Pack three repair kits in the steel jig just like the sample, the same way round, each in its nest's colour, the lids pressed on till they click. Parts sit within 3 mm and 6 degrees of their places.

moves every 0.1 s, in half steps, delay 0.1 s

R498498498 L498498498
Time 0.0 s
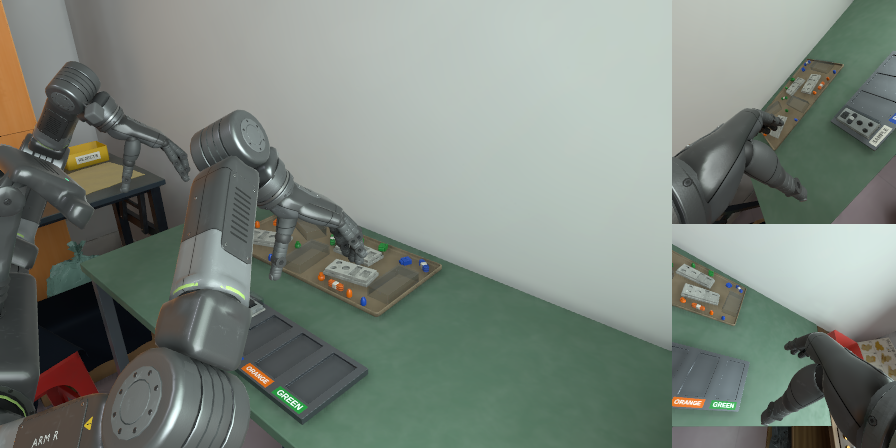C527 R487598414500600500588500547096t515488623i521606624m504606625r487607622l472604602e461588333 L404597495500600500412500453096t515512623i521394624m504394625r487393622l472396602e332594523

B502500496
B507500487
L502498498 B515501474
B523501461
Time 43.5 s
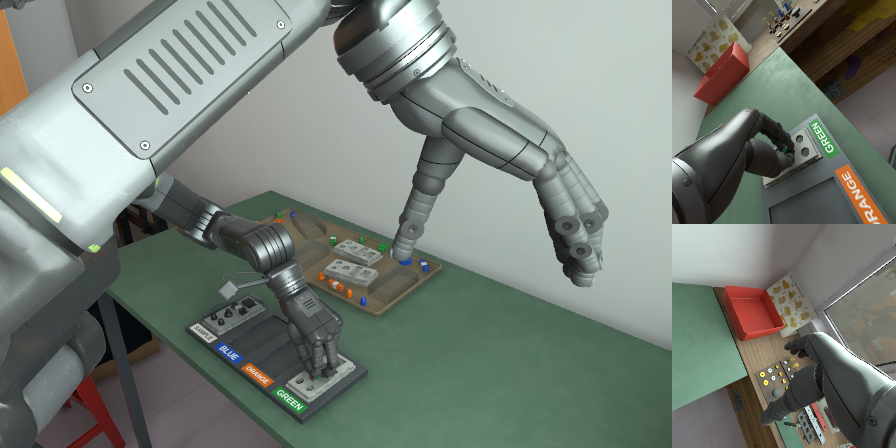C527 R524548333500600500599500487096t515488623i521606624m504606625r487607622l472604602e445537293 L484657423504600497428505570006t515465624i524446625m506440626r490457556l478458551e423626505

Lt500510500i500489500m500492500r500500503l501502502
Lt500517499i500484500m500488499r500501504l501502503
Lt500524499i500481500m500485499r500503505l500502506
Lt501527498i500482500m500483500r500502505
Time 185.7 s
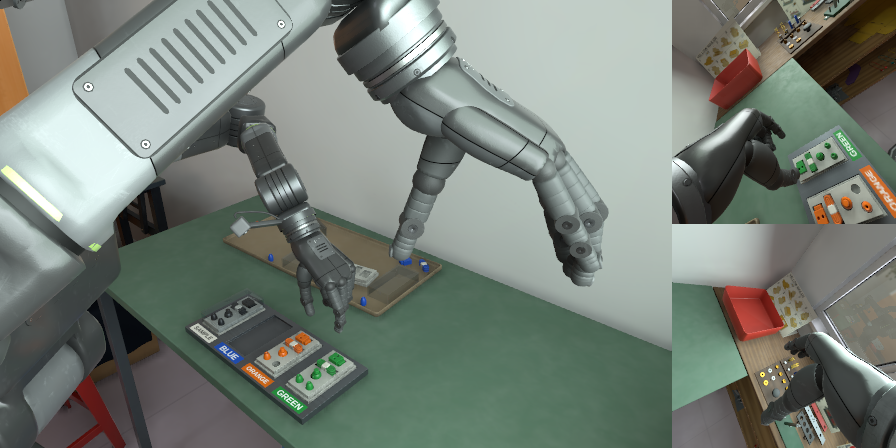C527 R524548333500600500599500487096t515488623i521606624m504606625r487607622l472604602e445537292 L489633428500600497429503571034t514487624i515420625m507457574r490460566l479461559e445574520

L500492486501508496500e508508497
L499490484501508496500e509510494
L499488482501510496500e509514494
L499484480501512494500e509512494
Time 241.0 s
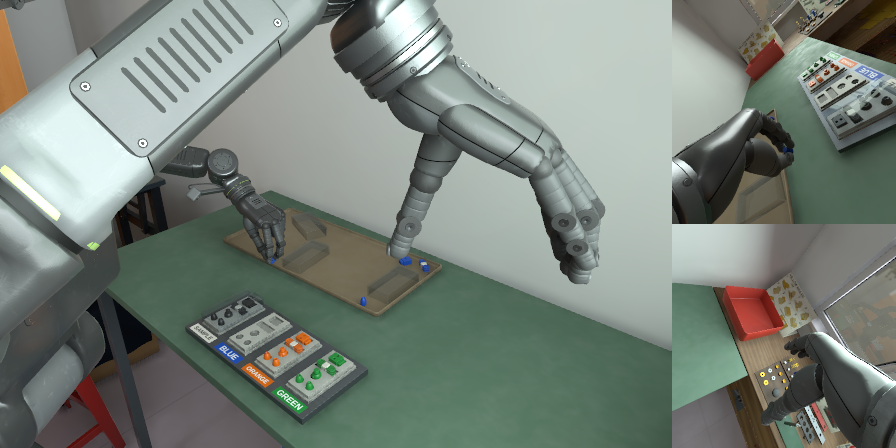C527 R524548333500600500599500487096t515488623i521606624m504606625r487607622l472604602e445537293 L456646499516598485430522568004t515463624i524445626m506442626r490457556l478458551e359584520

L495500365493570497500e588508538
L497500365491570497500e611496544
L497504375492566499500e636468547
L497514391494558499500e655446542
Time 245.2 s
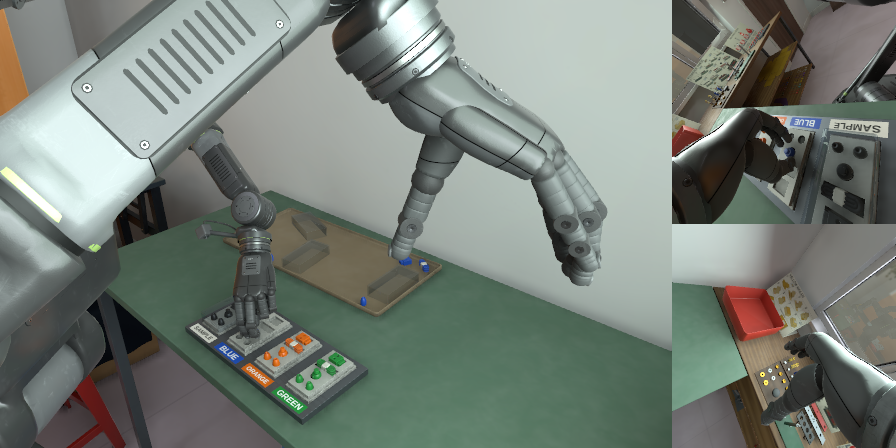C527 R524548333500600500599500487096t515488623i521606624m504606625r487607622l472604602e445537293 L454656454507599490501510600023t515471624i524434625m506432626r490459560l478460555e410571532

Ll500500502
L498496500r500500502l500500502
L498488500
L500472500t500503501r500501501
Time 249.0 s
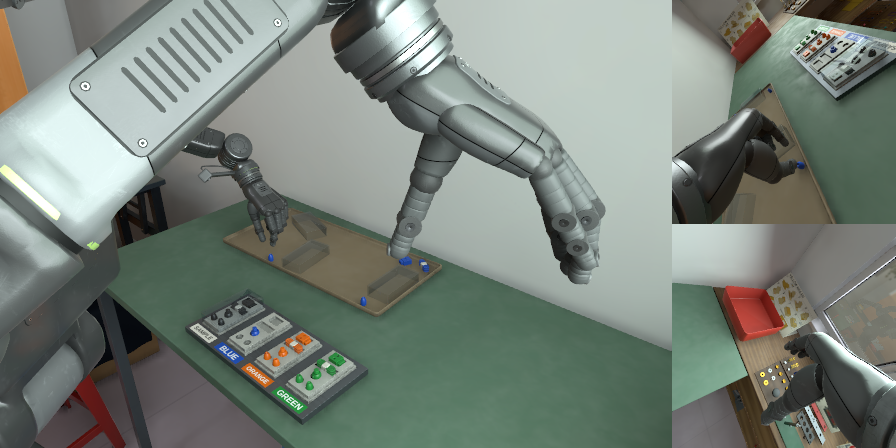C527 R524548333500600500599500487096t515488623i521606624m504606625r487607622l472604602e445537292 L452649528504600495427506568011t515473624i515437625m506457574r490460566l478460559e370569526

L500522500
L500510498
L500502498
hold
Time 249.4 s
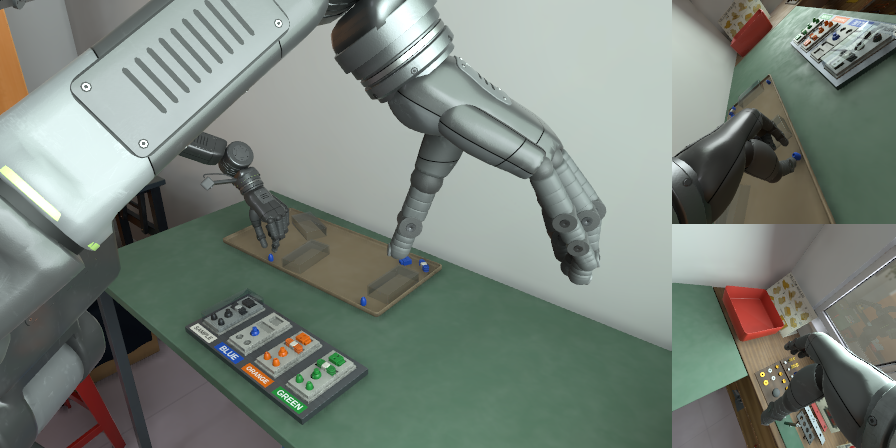C527 R524548333500600500599500487096t515488623i521606624m504606625r487607622l472604602e445537292 L452654530504600496426505567010t515472624i516436625m506457575r490460566l478460559e371571527

hold
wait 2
L500510498
L500524498
L502528498
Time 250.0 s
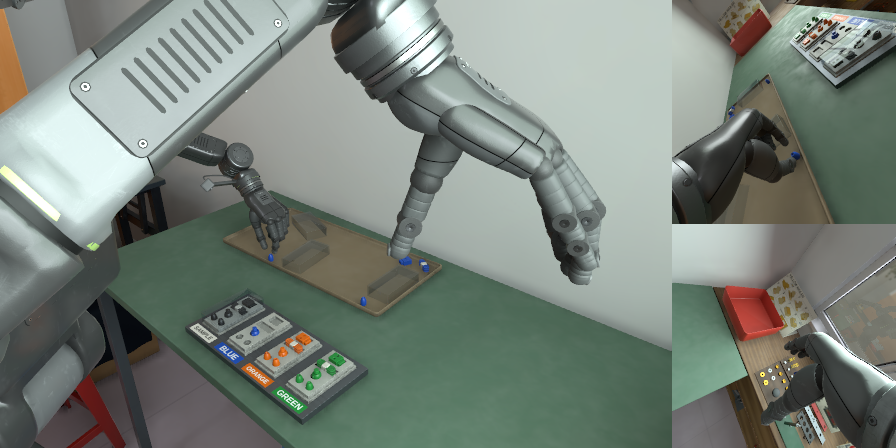C527 R524548333500600500599500487096t515488623i521606624m504606625r487607622l472604602e445537292 L452656529504600497426505567010t515472624i516435625m506457575r490460566l478460559e371571527

L502524500
L500514498
hold
hold
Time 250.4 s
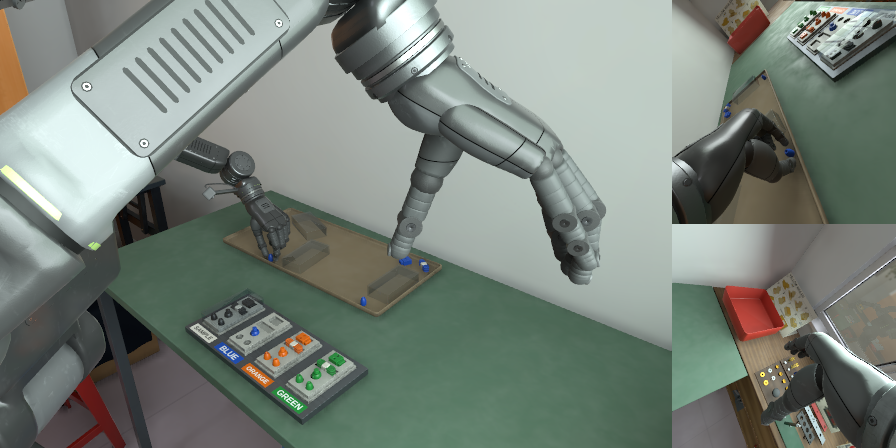C527 R524548333500600499599500487096t515488623i521606624m504606625r487607622l472604602e445537292 L452661530504600496426505567010t515472624i516435625m506457575r490460566l478460559e373574528

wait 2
Lt500497500i500503500
Lt500495500i500505500
Li500505500
Lt500496500i501506500
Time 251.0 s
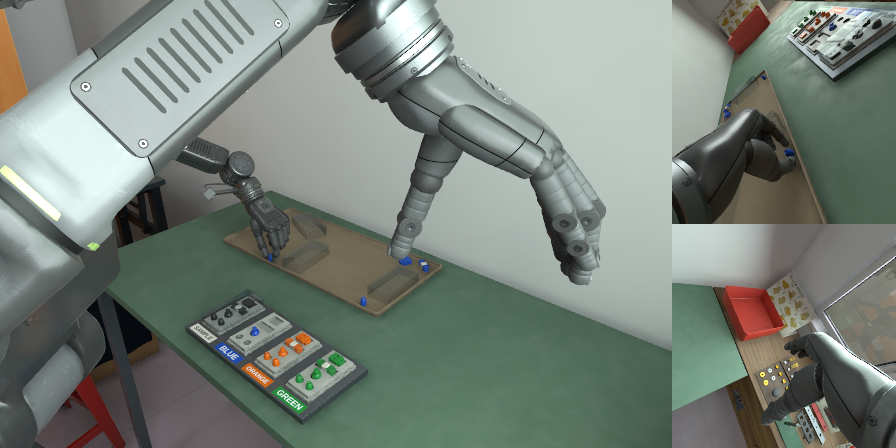C527 R524548333500600500599500487096t515488623i521606624m504606625r487607622l472604602e445537292 L452661529504600497426505567007t515469624i516438626m506457575r490460566l478460559e373574528

Lt500496500i501505500
Lt500496500i501506500
Lt500498499i500504499m500500499r500500499
Lt501494498i501507497m500500498r500500498l501500499
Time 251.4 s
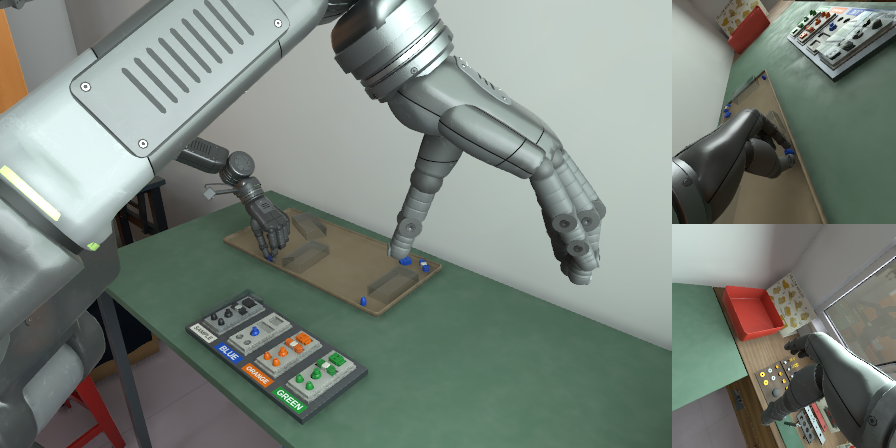C527 R524548333500600500599500487096t515488623i521606624m504606625r487607622l472604602e445537292 L452660529504600497426505567001t515466625i516442626m506457575r490460566l478460559e373573528

Lt501489496i502511495m500500497r500500497l501500497
Lt501488496m500500497r500500497
L502496498t501488496i501511496m500500497r500500497l500500498
L502484498m500500497r500500497l500500498
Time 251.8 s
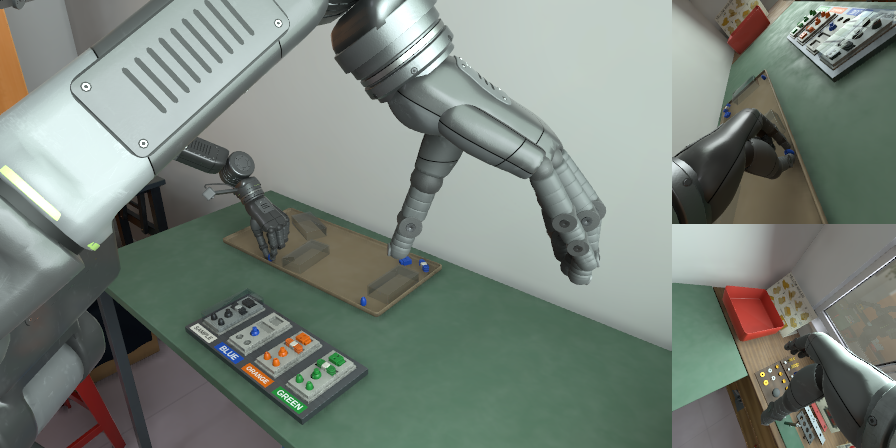C527 R524548333500600500599500487096t515488623i521606624m504606625r487607622l472604602e445537292 L452661530504600497426505567000t515465624i517444625m506457572r490460563l479460557e373573528

L499468496m500500497r500500497l500500498
L498442486500504498500i502511496m500500497r500500497l501499498
L496424468498514498500m500500497r500500497l500499498
L496434432493534495500
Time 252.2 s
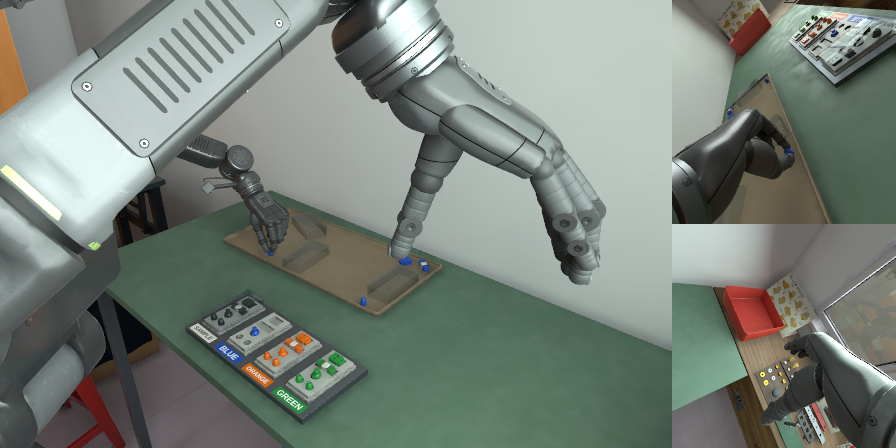C527 R524548333500600499599500487096t515488623i521606624m504606625r487607622l472604602e445537292 L452655529504600496426506567000t515465624i516444625m506456568r490460560l479460554e371571527

L494462395491554493500m500500497r500499498l500500498
L494484373488564492500
L494494369487566494500
L491498368485568496500t501489497m500499498r499499499l500499499
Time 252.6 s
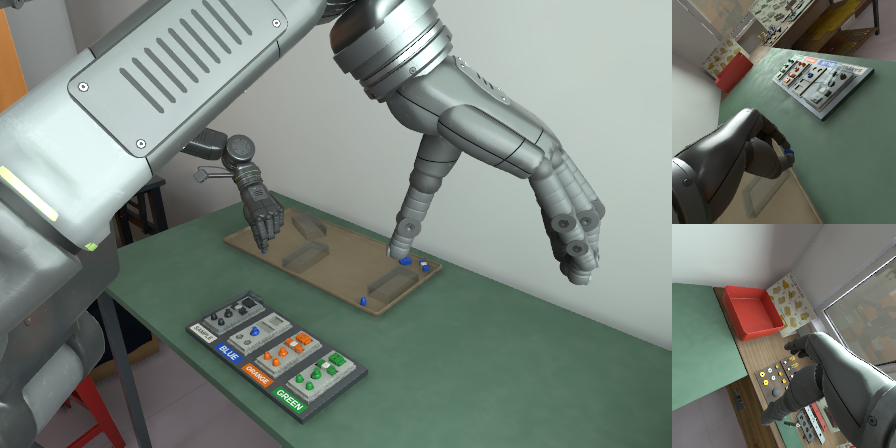C527 R523548333500600500599500487096t515488623i521606624m504606625r487607622l472604602e445537292 L451646511506599490451512587000t515465624i516444625m506456565r491459557l479459552e370570527

L493498367485568496500
L493498367484568499500
L494498369484566501500r500498499
L494500371484566503500
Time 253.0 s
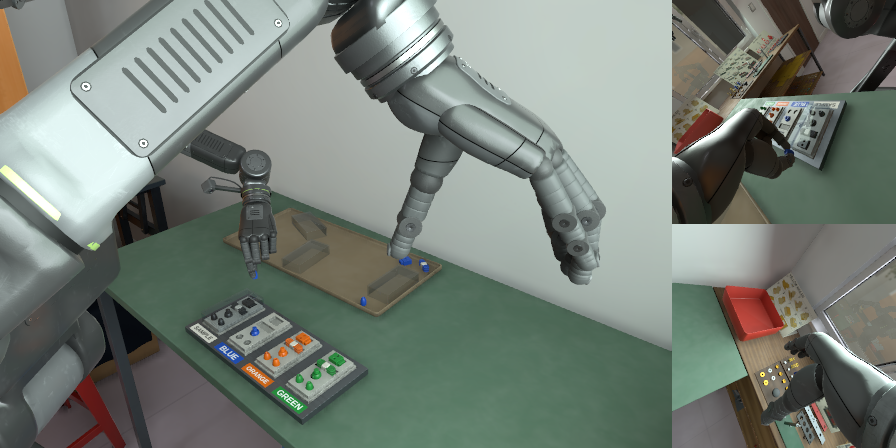C527 R524548333500600499599500487096t515488623i521606624m504606625r487607622l472604602e445537293 L450646484501598478496522597000t515465624i516444625m506455563r490459556l478459551e384571531

L494502373486564502500
L495512387489556504500
L495522412490544504500
L497532448494526503500
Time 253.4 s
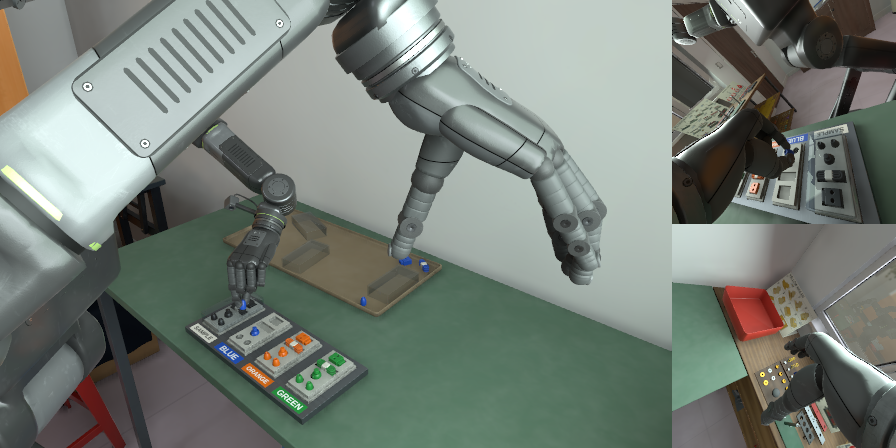C527 R524548333500600499599500487096t515488623i521606624m504606625r487607622l472604602e445537293 L448647458488595472538531587000t515465624i516444625m506455563r490457556l478458551e413571532

L498534476
L499526494498502500500
L498516498
hold
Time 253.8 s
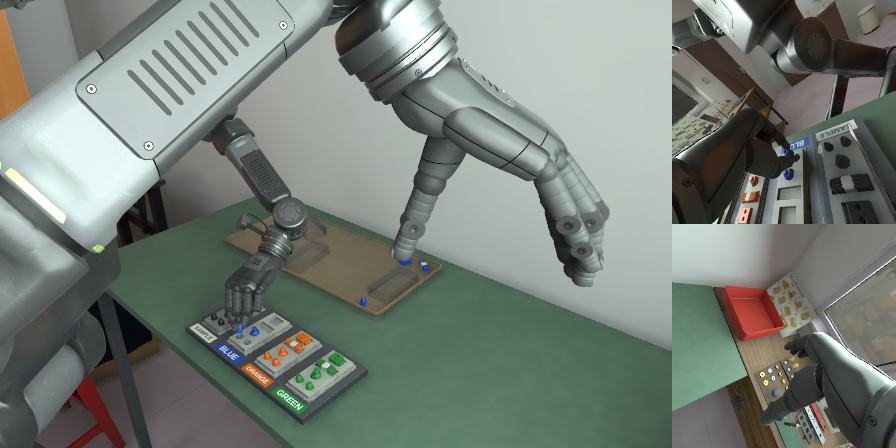C527 R524548333500600500599500487096t515488623i521606624m504606625r487607622l472604602e445537293 L448653452482594471547534581000t515465624i516444625m506455563r490457556l478458551e427573529

hold
hold
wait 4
L498500500
hold
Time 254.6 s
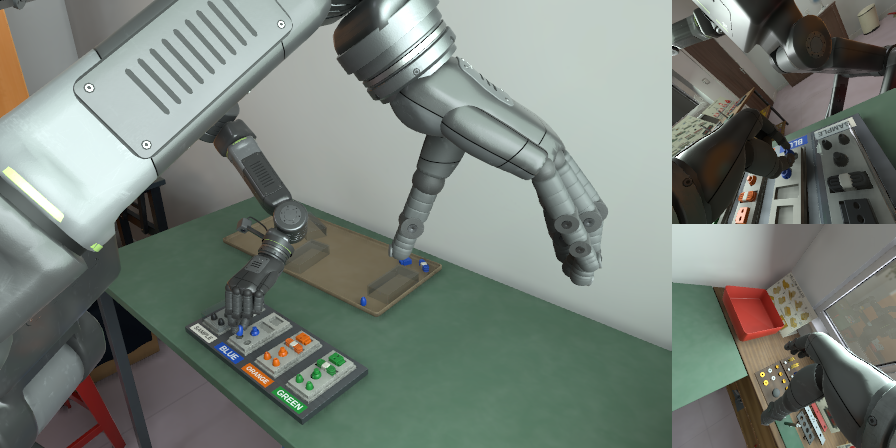C527 R524548333500600500599500487096t515488623i521606624m504606625r487607622l472604602e445537293 L448654451482594470547534581000t515465624i516444625m506455563r490457556l478458551e428573529

hold
hold
L496502499502500498500
L493504497501500496500
L496506499
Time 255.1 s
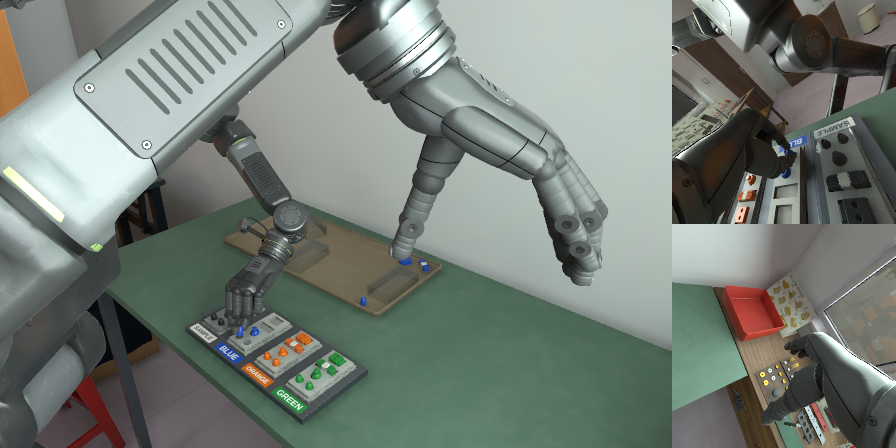C527 R524548333500600500599500487096t515488623i521606624m504606625r487607622l472604602e445537293 L447655452483594471547534581000t515465624i516444625m506455563r490457556l478458551e428573529

L498504500
L500502502
L501500504504500499500
L498500498515500491500
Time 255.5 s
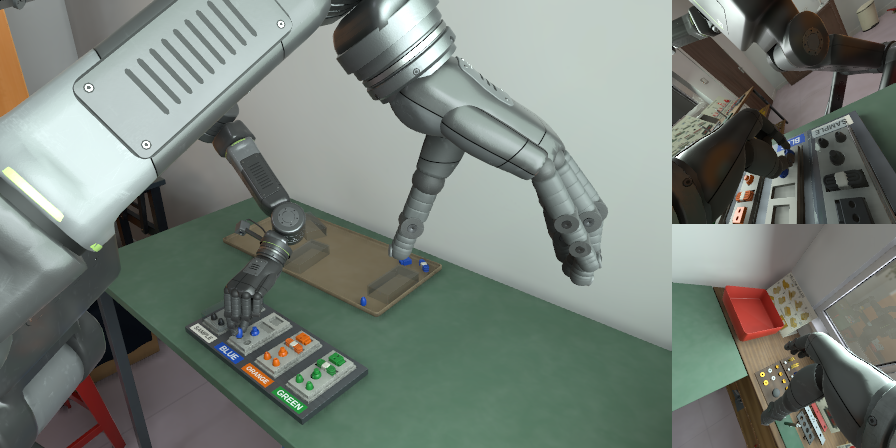C527 R524548333500600500599500487096t515488623i521606624m504606625r487607622l472604602e445537293 L447656452484594471548533581000t515465624i516444625m506455563r490457556l478458551e428573529

L495502493528500483500
L492502487535500480500
L494502487535500480500
L494502489522500486500
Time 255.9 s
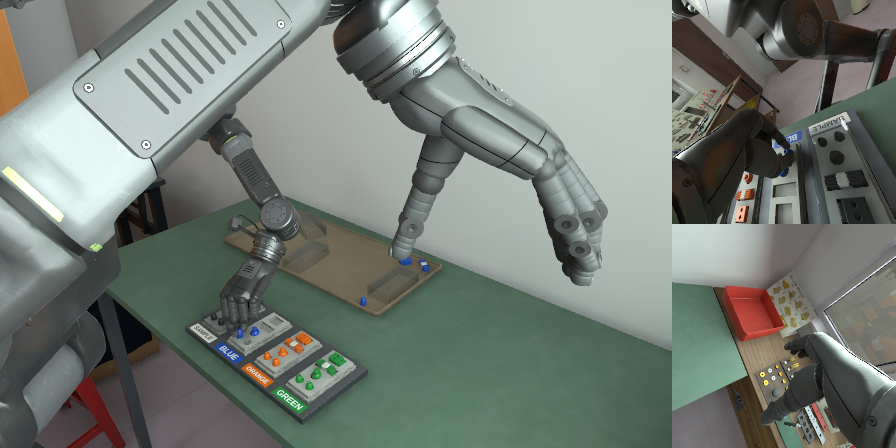C527 R524548333500600500599500487096t515488623i521606624m504606625r487607622l472604602e445537293 L447656452493599486550516585000t515464624i516443625m506455563r490457556l478458551e426572529

hold
hold
hold
hold
Lt501495498i501506498
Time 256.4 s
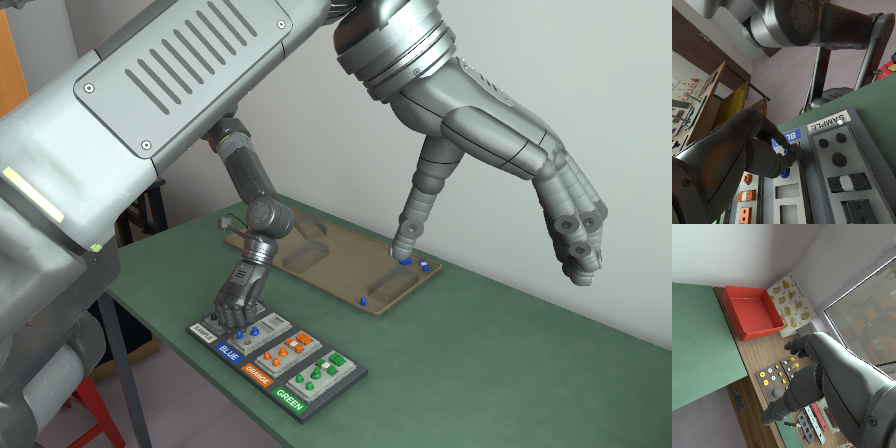C527 R524548333500600500599500487096t515488623i521606624m504606625r487607622l472604602e445537293 L447657451499600496550504586000t515464624i516443625m506455563r490457556l478458551e427572529

Lt501500500i500501500
Lt500501500i500499500
Lt500502500i500498500
Lt500502500i500498499
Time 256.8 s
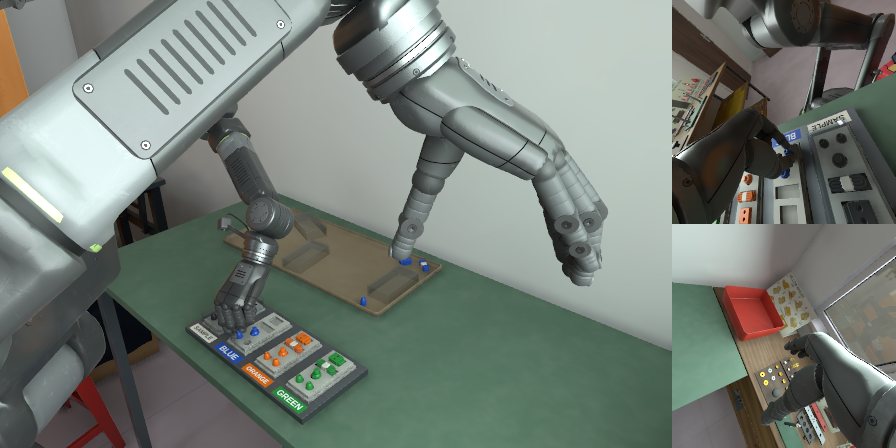C527 R524548333500600500599500487096t515488623i521606624m504606625r487607622l472604602e445537293 L446657451499600496550504586002t515465624i516442626m506455563r490457556l478458551e427572529

Lt500503500i500498499
Lt500507501i499494500m500501504r500502504l500500502
Lt500508501r500501504l500501503
Lt500508501m500501508r500502507l501502506
